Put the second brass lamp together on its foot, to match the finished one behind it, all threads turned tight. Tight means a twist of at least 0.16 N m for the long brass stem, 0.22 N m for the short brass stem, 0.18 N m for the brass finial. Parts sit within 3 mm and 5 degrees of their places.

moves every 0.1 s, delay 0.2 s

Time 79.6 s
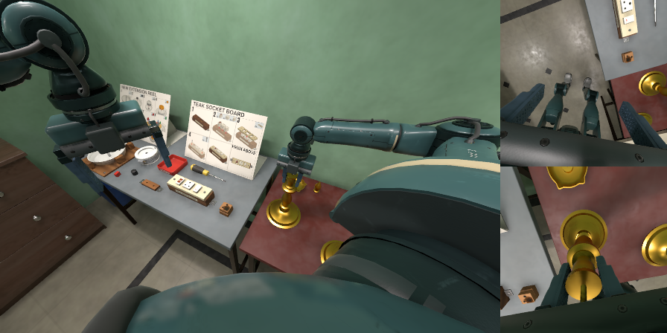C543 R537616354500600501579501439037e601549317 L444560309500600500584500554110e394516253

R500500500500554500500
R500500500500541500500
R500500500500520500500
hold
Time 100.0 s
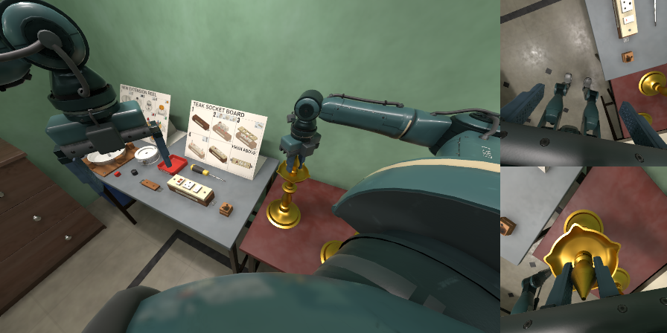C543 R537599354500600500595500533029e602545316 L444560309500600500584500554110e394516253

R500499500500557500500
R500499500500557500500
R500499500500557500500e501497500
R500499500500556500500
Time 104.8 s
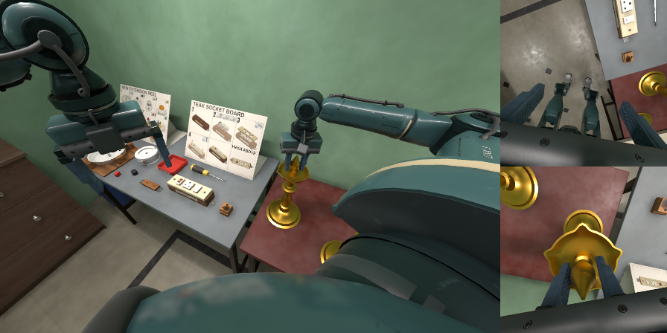C543 R537599354500600500400500501030e602545316 L444560309500600500584500554110e394516253

R499500500500504500500
R500500500500523500500
R500500500500544500500
R500500500500555500500
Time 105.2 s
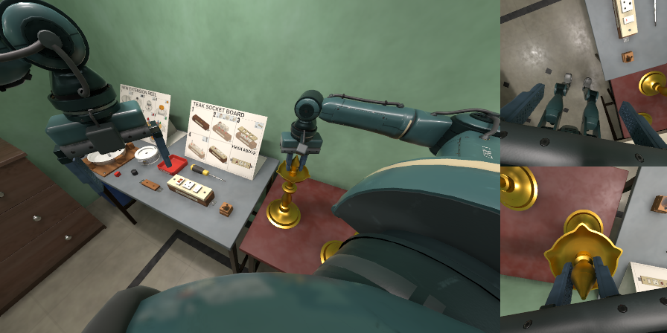C543 R537599354500600501401499514029e602545316 L444560309500600500584500554110e394516253

R499500500500557500500e500497501
R499500500500557500500
R500500500500557500500
R500500500500557500500
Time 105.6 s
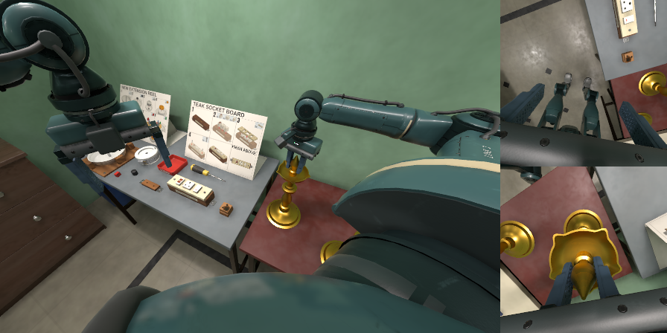C543 R537599354500600501434499575029e602545316 L444560309500600500584500554110e394516253

R500500500500557500500
R499500500500557500500
R499500500500557500500
R499500500500557500500
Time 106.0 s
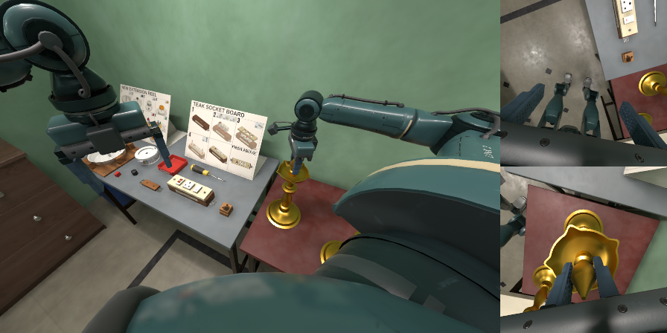C543 R537599354500600501510499600029e602545316 L444560309500600500584500554110e394516253

R500500500500557500500
R500500500500557500500
R499500500500557500500
R499500500500557500500
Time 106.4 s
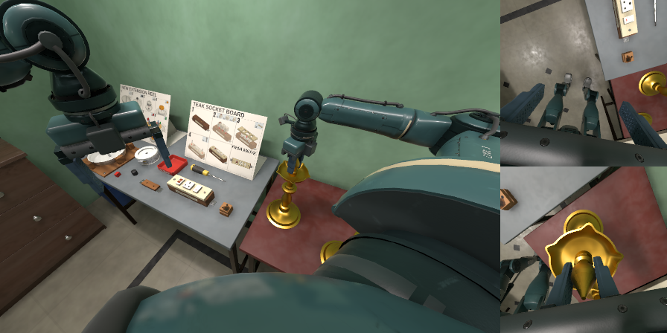C543 R537599354500600501579500561029e602545316 L444560309500600500584500554110e394517253

R499500500500557500500
R499500500500557500500
R500500500500557500500
R500500500500558500500
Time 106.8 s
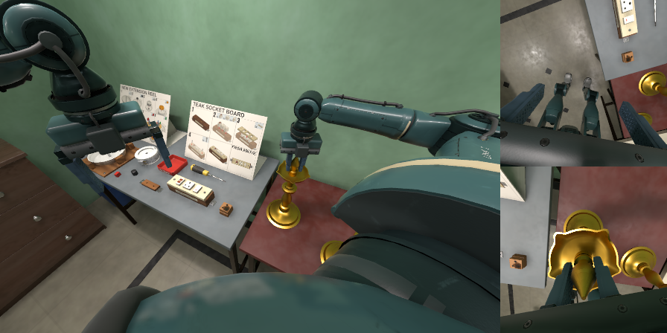C543 R536599354500600501599500483029e602545317 L444560309500600500584500554110e394517253

R499500500500558500500
R499500500500557500500
R499500500500557500500e501496501
R499500500500557500500
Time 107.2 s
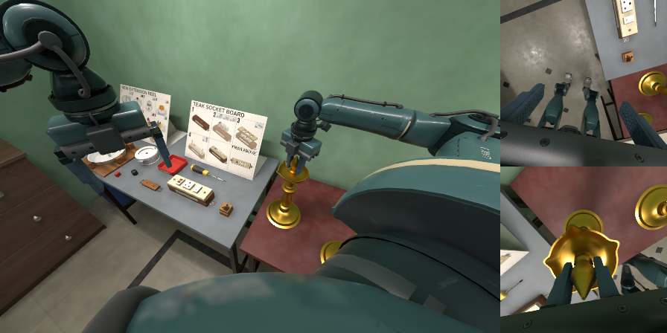C543 R537599354500600500554500416029e602546316 L444560309500600500584500554110e394517253

R500500500500553500500
R500500500500534500500
R499500500500514500500
hold
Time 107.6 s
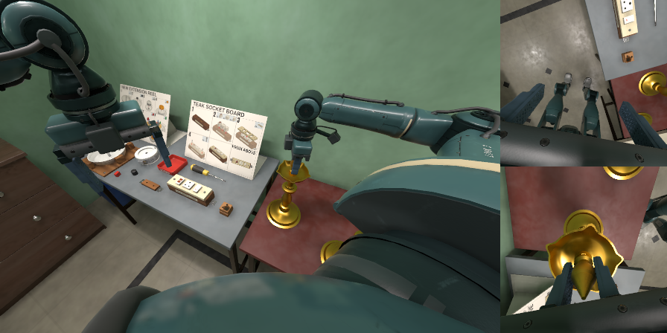C543 R537599354500600500481500402029e602544317 L444560309500600500584500554110e394516253

hold
R499500500500499500511
hold
R500500500500500500500
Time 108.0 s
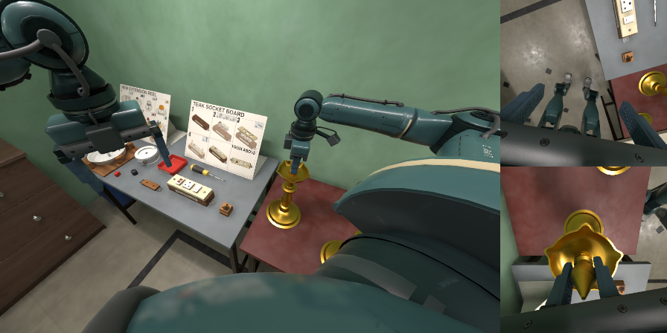C543 R536599354500600500475500403030e602544317 L444560309500600500584500554110e394516253

hold
R501500500500496500500
R500500500500477500500
R500500500500456500500
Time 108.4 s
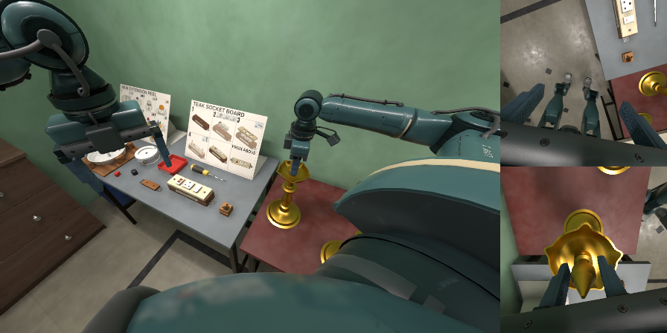C543 R536599354500600500476500403040e602544317 L444560309500600500584500554110e394516253

R500500500500446500500
R500500500500444500500
R500500500500443500500
R500500500500443500500
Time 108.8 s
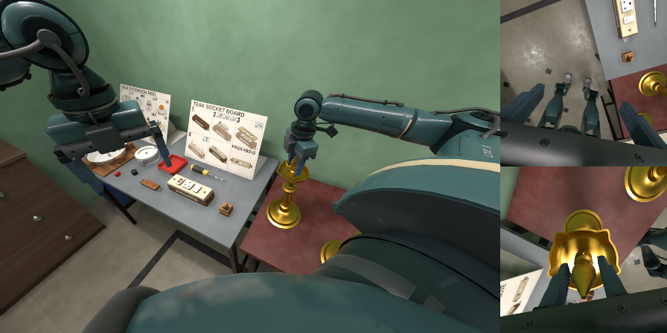C543 R536599354500600500546500411040e602545317 L444560309500600500584500554110e394516253

R500500500500443500500
R500500500500443500500
R500500500500443500500
R500500500500443500500
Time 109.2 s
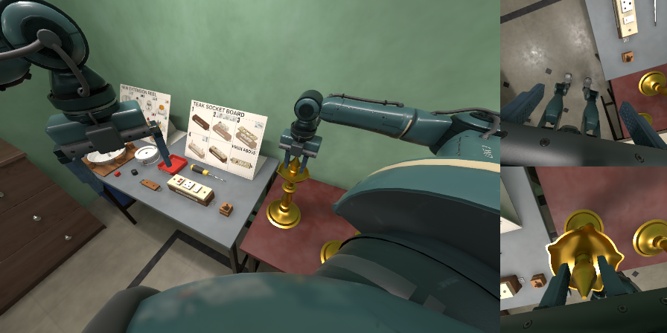C543 R536599354500600501593500463040e602545317 L444560309500600500584500554110e394516253

R500500500500443500500
R500500500500443500500
R500500500500443500500
R500500500500443500500
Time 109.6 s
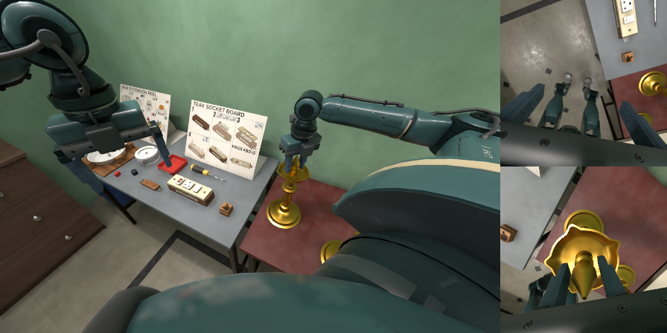C543 R536599354500600501590500543040e602545316 L444560309500600500584500554110e394516253

R500500500500443500500
R500500500500443500500
R500500500500443500500
R500500500500443500500
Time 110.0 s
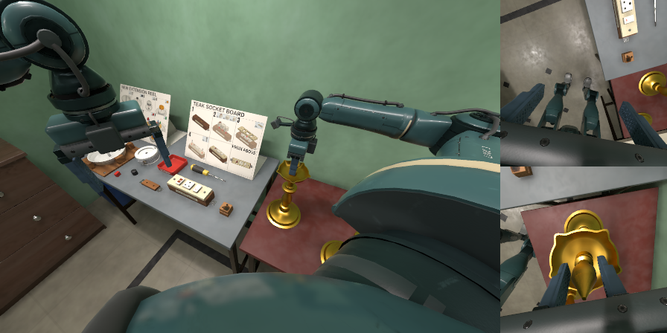C543 R536599354500600500530500596040e602545316 L444560309500600500584500554110e394516253

R500500500500443500500
R500500500500443500500e500496501
R500500500501443500500
R500500500501443500500
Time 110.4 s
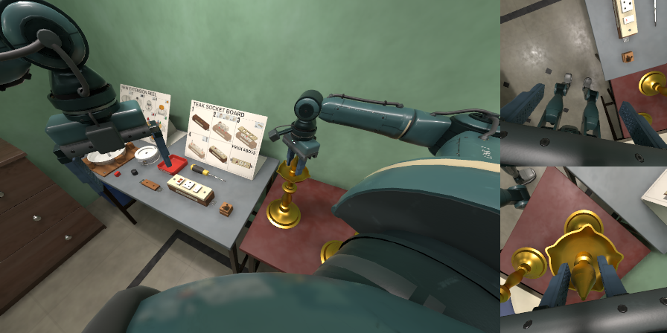C543 R536599354500600500450500587040e602545317 L444560309500600500584500554110e394516253

R500501500500443500500
R500500500500446500500
R500500500500466500500
R500500500500487500500
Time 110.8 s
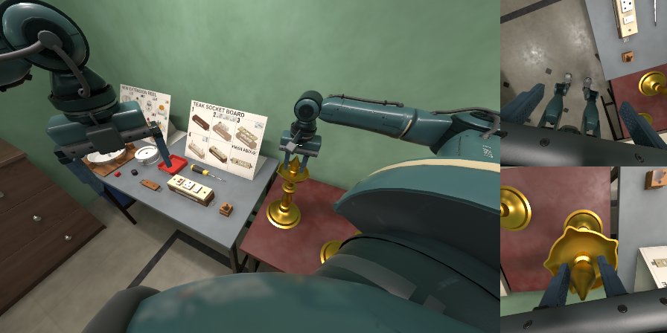C543 R536599354500600501401500514040e602545317 L444560309500600500584500554110e394516253

hold
R500500500500500500500
R500500500500500500476
hold
hold
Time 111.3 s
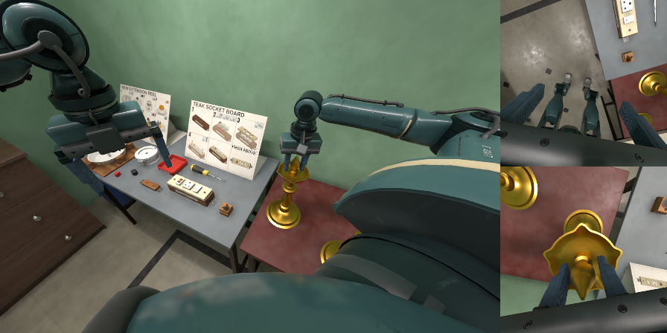C543 R536599354500600501400500502040e602545316 L444560309500600500584500554110e394516253

hold
R499500500500504500500
R500500500500523500500
R500500500500544500500
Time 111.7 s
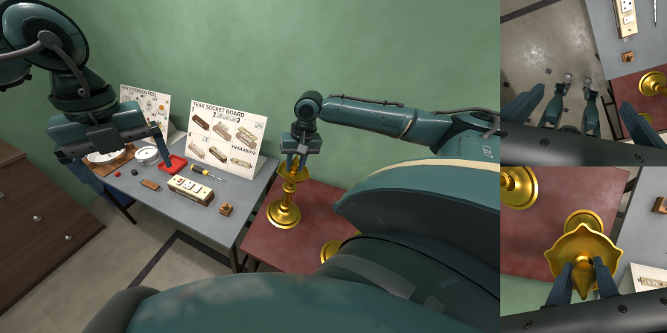C543 R537599354500600501400500502030e602545317 L444560309500600500584500554110e394516253

R499500500500555500500
R499500500500556500500
R499500500500557500500
R500500500500557500500
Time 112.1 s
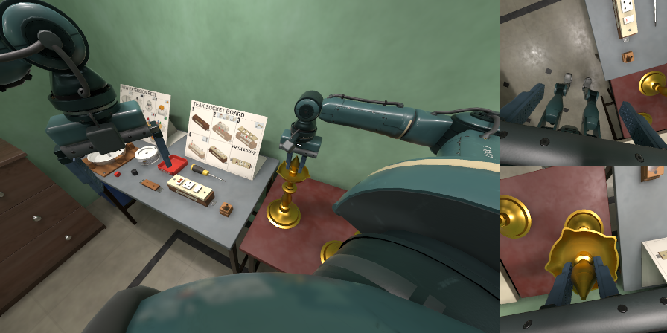C543 R537599354500600501414500551030e602545316 L444560309500600500584500554110e394516253

R500500500500557500500
R500500500500557500500
R499500500500557500500
R499500500500557500500
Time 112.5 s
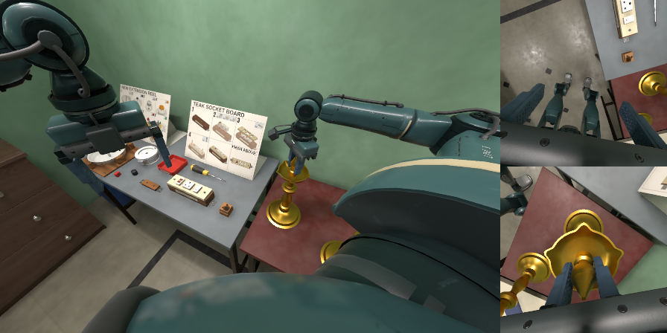C543 R537599354500600501479499598030e602545316 L444560309500600500584500554110e394516253

R500500500500557500500
R500500500500557500500
R500500500500557500500
R499500500500557500500
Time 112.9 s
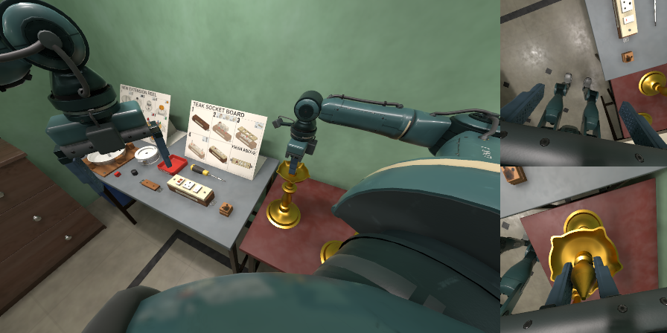C543 R536599354500600500557500582030e602545316 L444560309500600500584500554110e394516253

R499500500500557500500
R500500500500557500500e500496501
R500500500500557500500
R500500500500557500500
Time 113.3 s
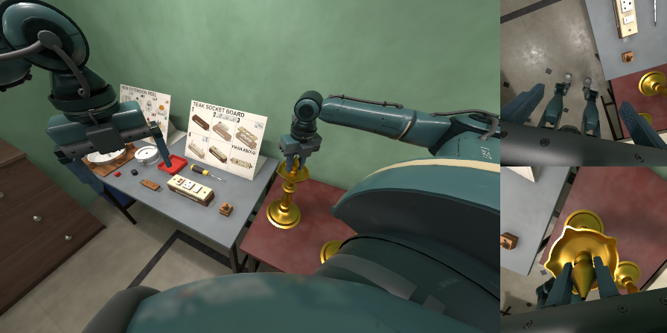C543 R536599354500600501600500504030e602545316 L444560309500600500584500554110e394516253

R499500500500557500500
R499500500500557500500
R499500500500557500500
R499500500500557500500
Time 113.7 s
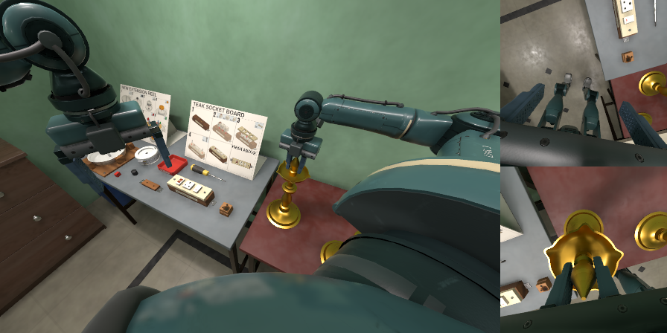C543 R537599354500600501578501437030e602545316 L444560309500600500584500554110e394516253

R500500500500557500500
R499500500500554500500
R499500500500535500500
hold
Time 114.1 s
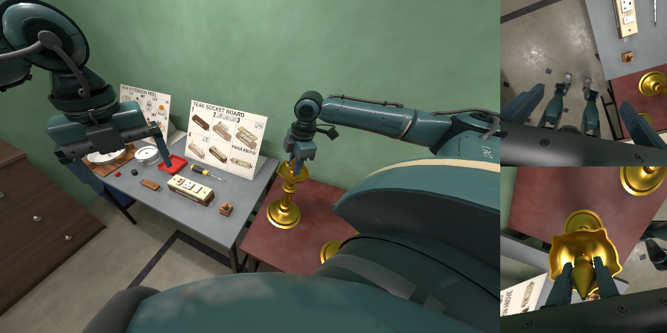C543 R537599354500600501507501400030e602545316 L444560309500600500584500554110e394516253

R499500500500502500500
hold
R500500500500500500510
hold
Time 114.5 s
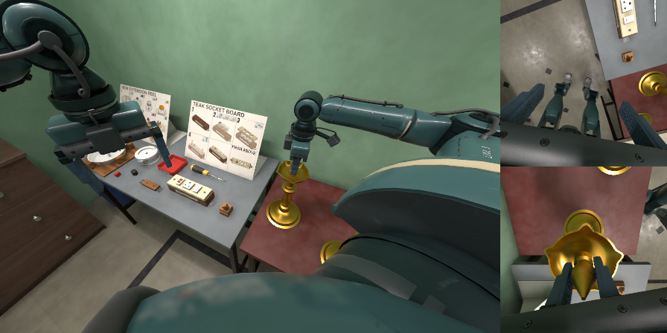C543 R536599354500600501476501403030e602545316 L444560309500600500584500554110e394516253

hold
R500500500
R500500500500496500500
R500500500500477500500
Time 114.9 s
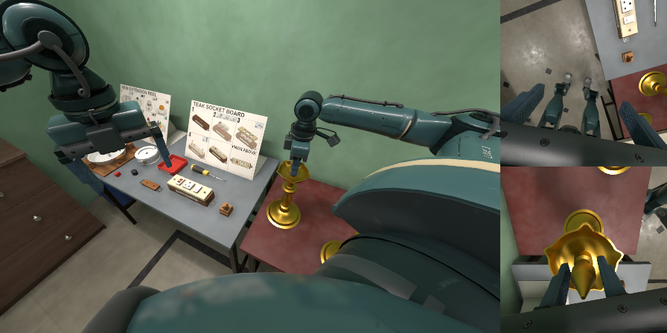C543 R537599354500600501476501403040e602545316 L444560309500600500584500554110e394516253

R500500500500456500500
R500500500500445500500
R500500500500443500500
R500500500500443500500
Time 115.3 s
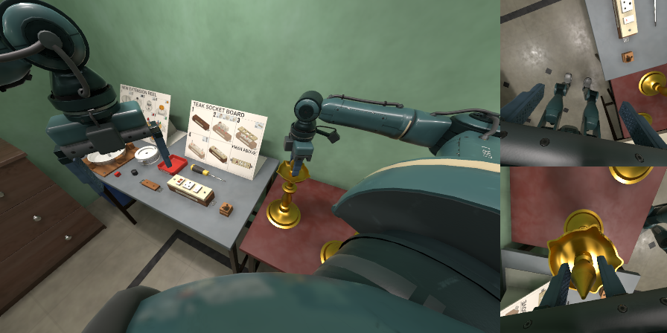C543 R536599354500600501507501400040e602545316 L444560309500600500584500554110e394516253

R500500500500443500500
R500500500500443500500
R500500500500444500500
R500500500500443500500
